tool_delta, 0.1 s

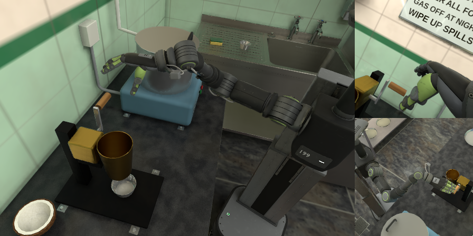R -139 396 561, -56 80 -20, -82 -53 21, 83, tips 16 -2 114, 25 100 110, 7 102 114, -11 101 110, -29 98 91. Camera 781, 6 69 72, 100 -9 0

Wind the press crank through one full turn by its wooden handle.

done
